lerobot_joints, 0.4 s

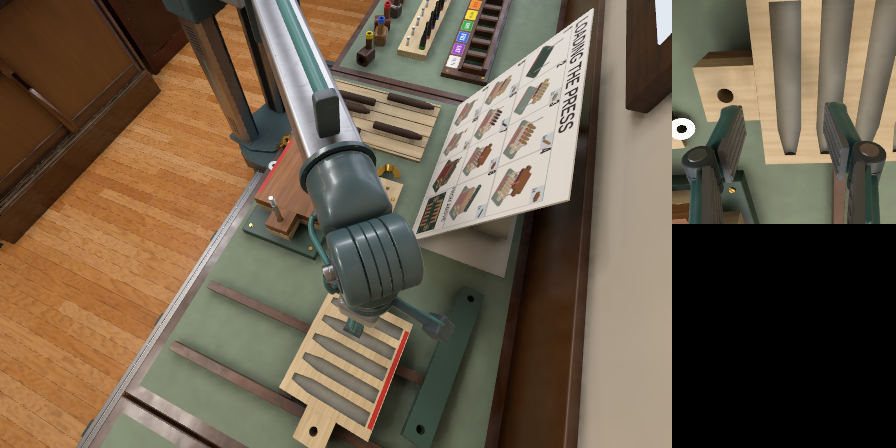R joints 36 90 278 290 0 -90 -45, 880 -605 95, 1 1 -100, 16 -99 -1, 54. Torso joints 641. Base. Camera 917 -695 580, -30 34 -89, 81 59 -4
{"j1.pos": 36.2, "j2.pos": 89.5, "j3.pos": 278.2, "j4.pos": 289.6, "j5.pos": 0.5, "j6.pos": -89.5, "j7.pos": -45.1, "grip.pos": 56, "t1.pos": 640.8, "forward.pos": 0.0, "left.pos": 0.0, "turn_left.pos": 0.0}

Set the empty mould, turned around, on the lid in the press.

{"j1.pos": 36.1, "j2.pos": 89.6, "j3.pos": 277.4, "j4.pos": 288.8, "j5.pos": 0.4, "j6.pos": -89.4, "j7.pos": -45.0, "grip.pos": 56, "t1.pos": 640.8, "forward.pos": 11.8, "left.pos": -51.5, "turn_left.pos": 0.0}
